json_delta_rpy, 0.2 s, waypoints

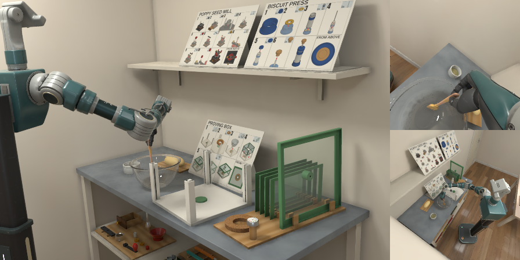R 544 -271 209, -6 0 -100, 46 89 -3, 0, tips 15 38 124, 16 53 125, 7 45 63, -10 43 56, -22 41 51. Base. Camera -1130 -1194 710, 90 37 -23, 36 -93 -5

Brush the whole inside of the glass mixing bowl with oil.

{"arm": {"position": {"x": 7.1, "y": 5.9, "z": -12.9}, "rotation": {"roll": -7.4, "pitch": 4.2, "yaw": 0.2}, "thumb": {"thumb_x": 0.9, "thumb_y": 10.6, "thumb_z": -2.8}, "index": {"index_x": 2.4, "index_y": -12.3, "index_z": -5.0}, "middle": {"middle_x": 0.0, "middle_y": -0.5, "middle_z": 0.4}, "ring": {"ring_x": -0.3, "ring_y": -0.6, "ring_z": 0.1}, "little": {"little_x": 0.7, "little_y": -0.9, "little_z": 0.7}}, "base": {"forward": 0.1, "left": 0.0, "turn_left": 0.0}}
